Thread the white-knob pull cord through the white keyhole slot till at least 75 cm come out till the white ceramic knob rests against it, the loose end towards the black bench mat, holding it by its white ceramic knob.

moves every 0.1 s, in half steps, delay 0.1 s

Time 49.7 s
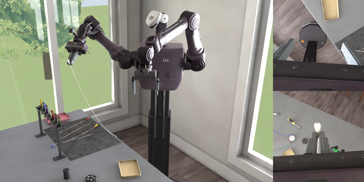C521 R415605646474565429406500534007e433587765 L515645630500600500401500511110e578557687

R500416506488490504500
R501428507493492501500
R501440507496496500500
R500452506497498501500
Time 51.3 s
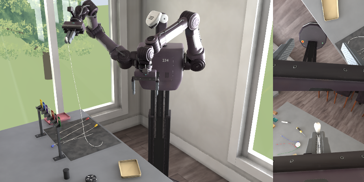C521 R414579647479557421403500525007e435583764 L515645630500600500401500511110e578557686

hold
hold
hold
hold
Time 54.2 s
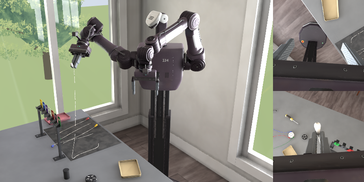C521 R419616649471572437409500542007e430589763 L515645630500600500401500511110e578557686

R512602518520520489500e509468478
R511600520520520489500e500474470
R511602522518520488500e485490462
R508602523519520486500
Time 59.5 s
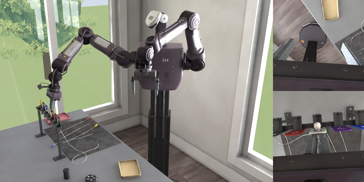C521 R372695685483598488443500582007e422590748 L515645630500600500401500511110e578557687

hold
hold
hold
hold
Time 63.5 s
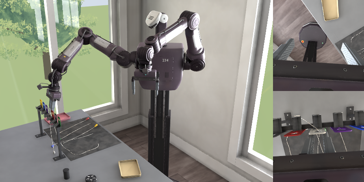C521 R372695685483598488443500582019e422590748 L515645630500600500401500511110e578557687

hold
hold
hold
hold
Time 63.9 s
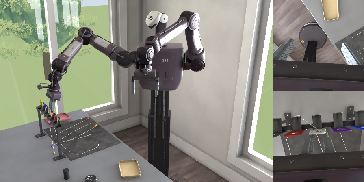C521 R372695685483598488443500582019e422590748 L515645630500600500401500511110e578557687

hold
hold
hold
hold
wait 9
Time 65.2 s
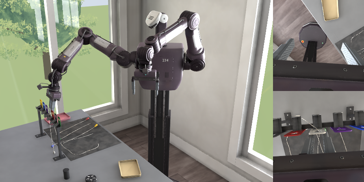C521 R372695685483598488443500582019e422590748 L515645630500600500401500511110e578557687

hold
hold
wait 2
R520494510500500500506
R537494521500498500500
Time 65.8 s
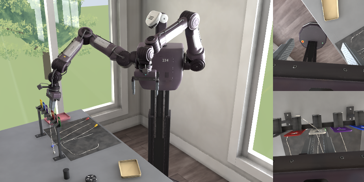C521 R372695685483598488443500582019e422590748 L515645630500600500401500511110e578557687

R548498537498496504500
R554506548495490507500
R547518554492482510500
R536532556488476514500
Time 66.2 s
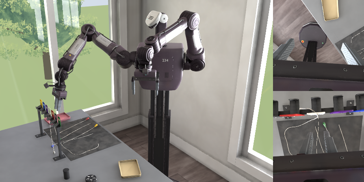C521 R381696692481597486440500580025e428585755 L515645630500600500401500511110e578557687

R524540551485472515500
R514542545483472515500
R505544536484472513500
R500546532484472513500
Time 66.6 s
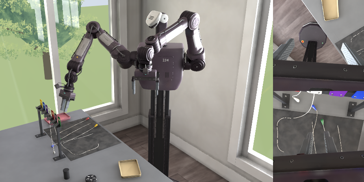C521 R386704703475592472425500566025e435584764 L515645631500600500401500511110e578557686

R494546526482472512500
R489546521480472511500
R485548515480472511500
R481548510480472511500
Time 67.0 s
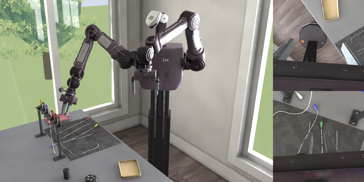C521 R385715708475585454413501549025e432590767 L515645630500600500401500511110e578557686

R478550502479472509500
R472552495480472507500
R468552483480472507500
R465550475481474505500e455592451
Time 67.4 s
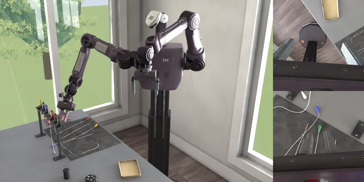C521 R379726709481575437404500529025e424605765 L515645631500600500401500511110e578557686

R466536471487482505500e445570397
R474524468492490503500e448556368
R488524467494494500500
R489522459494496500500
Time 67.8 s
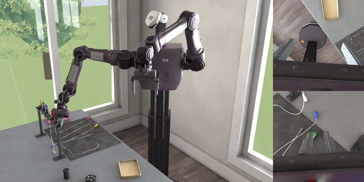C521 R371736703489568428401499514025e413621746 L515645631500600500401500511110e578557686

R486522445
R486520429
R493514422e502514486
R507510421e502504494
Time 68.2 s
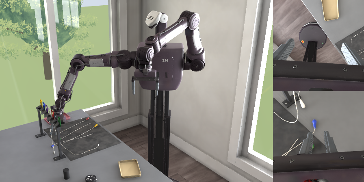C521 R368741690491566425401500512025e411631733 L515645630500600500401500511110e578557687

R520508424e500498496
R530506428e500500494
R533506436e500504494
R532508448
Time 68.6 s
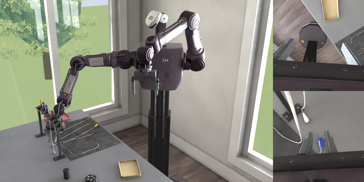C521 R371744673491566425401500512025e411630733 L515645630500600500401500511110e578557687

R527506461
R519502475
R509500489
hold
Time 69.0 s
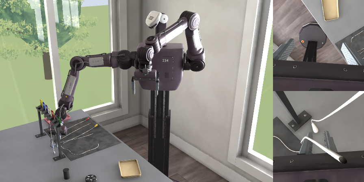C521 R376746663491566426401500512025e411631732 L515645630500600500401500511110e578557687

hold
hold
R507500492
R511506483
R510510476
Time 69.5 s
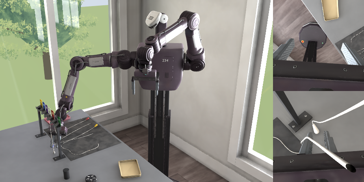C521 R376746662491566426401500512025e411631731 L515645631500600500401500511110e578557687

R504510476
R501510477
R499508480
R499504487
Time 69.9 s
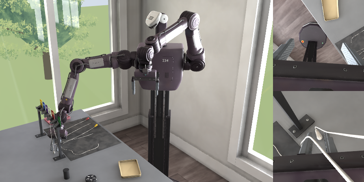C521 R377749657491566426401500512025e411635728 L515645630500600500401500511110e578557687

R501502492
hold
R503498499
hold
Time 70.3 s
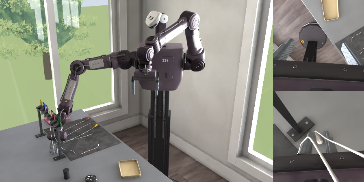C521 R377750654491566426401500512025e412636726 L515645630500600500401500511110e578557687

hold
hold
R501496503500500500484
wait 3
R504498502
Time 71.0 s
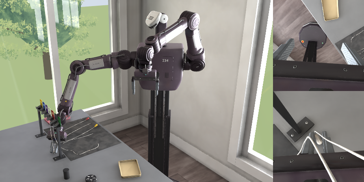C521 R377750654491566426401500512012e412636726 L515645630500600500401500511110e578557687

hold
hold
hold
hold
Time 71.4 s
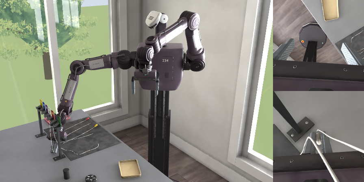C521 R377750654491566426401500512011e412636726 L515645630500600500401500511110e578557687

hold
hold
hold
R497492492497504501500
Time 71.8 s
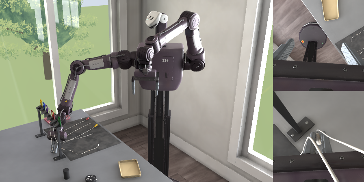C521 R377750654491566426401500512011e412636726 L515645630500600500401500511110e578557687

R492488482495510502500
R490490472493514501500
R489494469493516501500
R489498474493516501500
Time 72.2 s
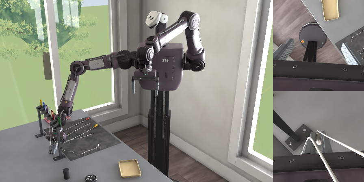C521 R374749649484563424402500520011e412637725 L515645630500600500401500511110e578557687

R493500480495512502500
R495500487497506501500
R497502492
hold
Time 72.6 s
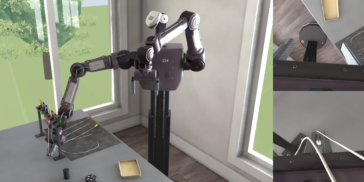C521 R372750645479561424404500527011e412639723 L515645630500600500401500511110e578557687

hold
hold
hold
hold
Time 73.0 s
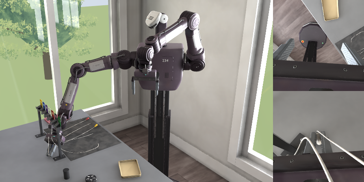C521 R372750645479561424404500527011e412640722 L515645630500600500401500511110e578557687

hold
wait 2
R504498502500500500512
hold
hold
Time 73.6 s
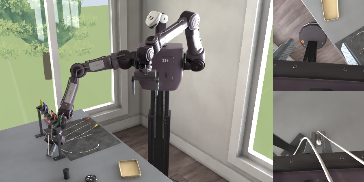C521 R372750645479561424404500527011e412640722 L515645630500600500401500511110e578557687

R502496501
hold
hold
hold
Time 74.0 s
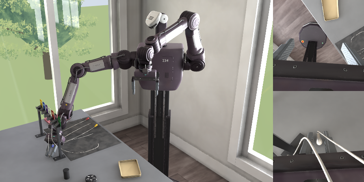C521 R372750644479561424404500527023e412640722 L515645630500600500401500511110e578557687

hold
hold
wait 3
R507498514
R511496526
